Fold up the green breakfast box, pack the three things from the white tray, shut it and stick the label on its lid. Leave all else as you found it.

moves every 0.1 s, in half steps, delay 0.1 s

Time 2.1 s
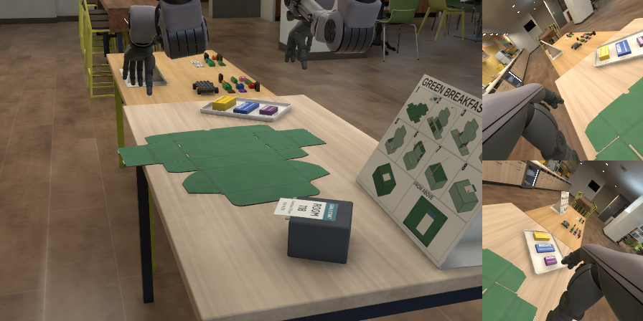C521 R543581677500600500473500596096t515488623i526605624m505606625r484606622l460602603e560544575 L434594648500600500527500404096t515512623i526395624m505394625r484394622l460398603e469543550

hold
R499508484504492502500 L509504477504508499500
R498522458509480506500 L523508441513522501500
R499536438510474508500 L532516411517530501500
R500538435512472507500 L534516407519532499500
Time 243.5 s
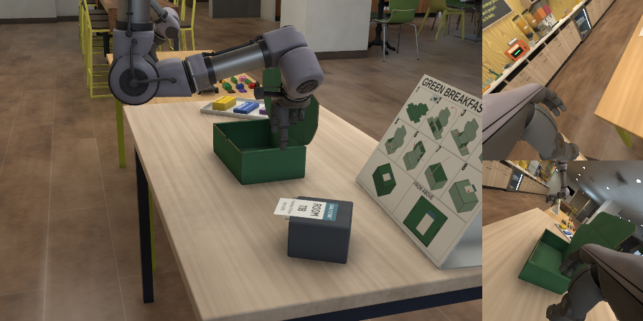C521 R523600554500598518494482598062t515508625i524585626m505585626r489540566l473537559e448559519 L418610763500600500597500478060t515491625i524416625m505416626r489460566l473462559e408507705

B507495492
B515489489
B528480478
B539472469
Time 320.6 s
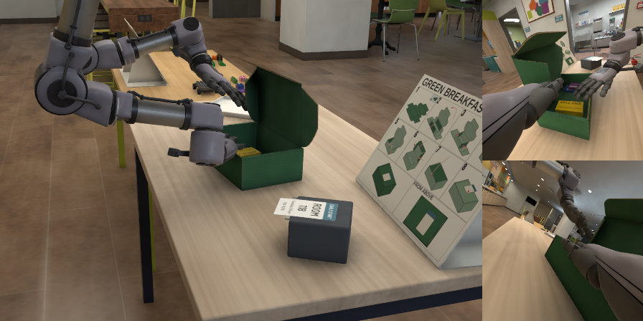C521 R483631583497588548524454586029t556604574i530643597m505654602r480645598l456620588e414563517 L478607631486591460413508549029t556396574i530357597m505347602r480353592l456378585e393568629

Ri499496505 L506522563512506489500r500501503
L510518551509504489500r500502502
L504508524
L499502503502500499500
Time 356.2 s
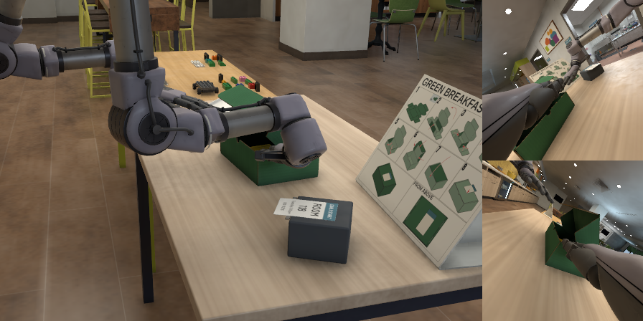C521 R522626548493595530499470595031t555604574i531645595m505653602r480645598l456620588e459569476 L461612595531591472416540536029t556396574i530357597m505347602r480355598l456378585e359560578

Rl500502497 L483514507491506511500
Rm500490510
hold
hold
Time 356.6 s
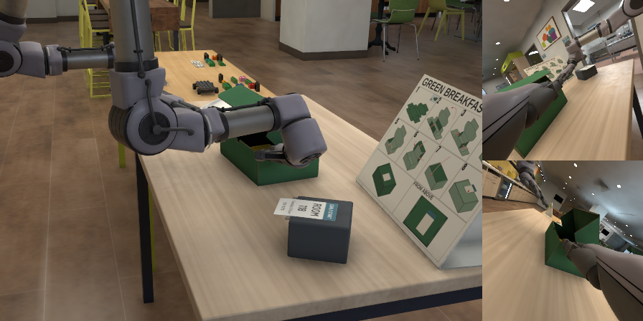C521 R522626548493595530499470595030t555604574i531645595m505653602r480645598l456620589e459569476 L457614596524591465414537537029t556396574i530357597m505347602r480355598l456378585e359560585

Rm500491510 L522512497500496486500
Rm500491509 L548526492499490469500
L558534490499488462500
L558532493500490464500
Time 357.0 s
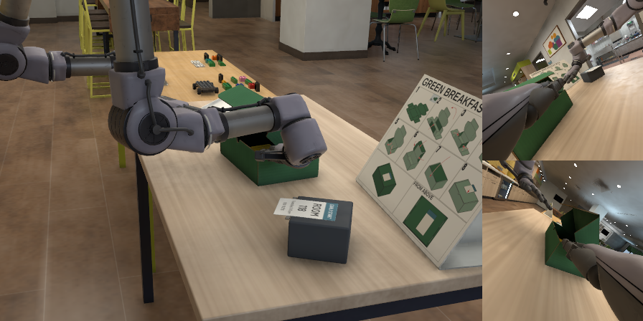C521 R522626548493595530499470595030t555604574i531645595m505652603r480645598l456620588e459569476 L465618595538586466419549533029t556396574i530357597m505347602r480355598l456378585e362561583

Rm500492508 L560528493499492467500
L565520493501492468500
Rm500494506 L572508493499494474500
Rm500494506 L582500493501496480500
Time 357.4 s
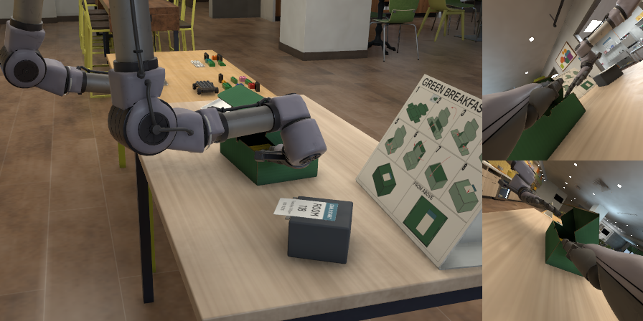C521 R522626548493595529499470596030t555604574i531645595m505651604r480645598l456620588e459569476 L480623593561573469432568528029t556396574i530357597m505347602r480355598l456378585e373565581

Rm500495506 L583492498501498487500
Rm500495505 L576488502500498493500
L573482509
Rm500493507 L570476511
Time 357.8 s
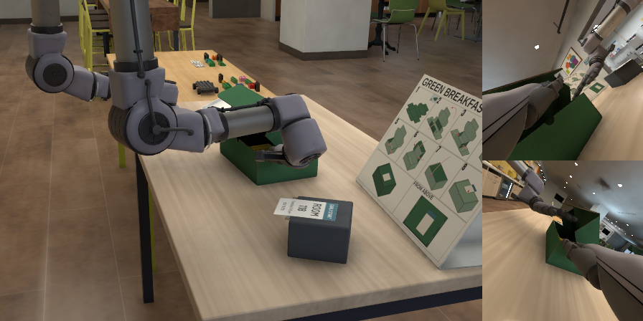C521 R522626548493595529499471596030t555604574i531645595m505652604r480645598l456620588e459569476 L498620593568567470438574526029t556396574i530357597m505347602r480355598l456378585e389568580

Rm500496504 L550462514502500503500
L537450516504500507500
Rm500496504 L537446523506500513500
Rm500496503 L547448531507500517500
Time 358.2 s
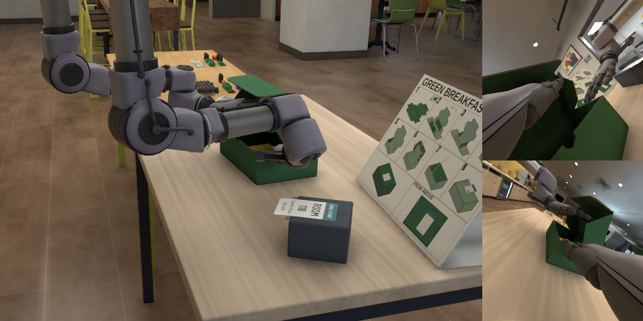C521 R522626548492596529499471596030t555604574i531645595m505652604r480645598l456620588e459569476 L509612596565571471435571528029t556396574i530357597m505347602r480356598l456378585e398569579

Rm500496503l500499501 L555460533507500514500r500499499
Rm500497503l500502497 L558476529505500511500
L559486528504500507500
L555492525503500505500r500499498
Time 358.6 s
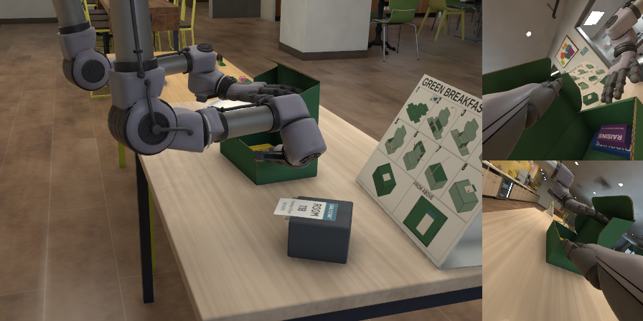C521 R522626548492596528499472596030t555604574i531645595m505652603r480645598l456619589e459569477 L521604603557578474429563531029t556396574i530357597m505347602r480356598l456378585e410568581

Rm500496504 L536496517r500499498
Rm500497504
Rm500497504 Lr500499500
L492502498r500500501
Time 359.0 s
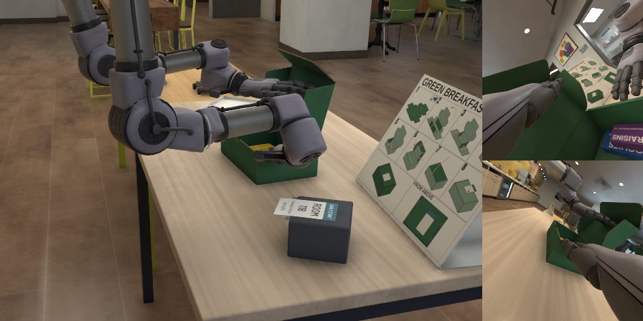C521 R522626548492596528499472596030t555604574i531645595m505653603r480645598l456620588e459569477 L527604606556579475428561532029t556396574i530357597m505347602r480355596l456378585e419566584

Rm500497503 L466502489502500503500
L437504477501500509500
Rm500498502 L425510471497500517500
L431512472492500524500
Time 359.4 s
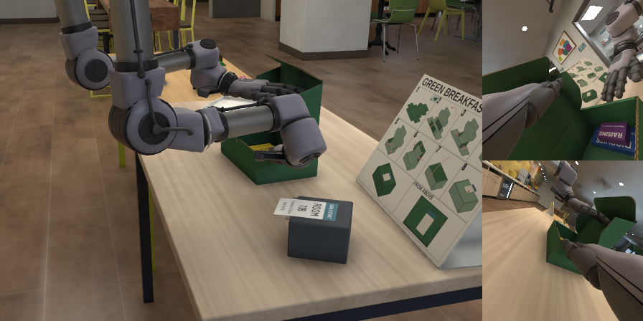C521 R522626548492596528499472596030t555604574i531645595m505653602r480645598l456620588e459569477 L518604602552582475425558532029t556396574i530357597m505347602r480355597l456378585e412567580

Rm500497503 L437512477488502529500
L441512480487502531500
L443506483486500533500
L445498486486500533500
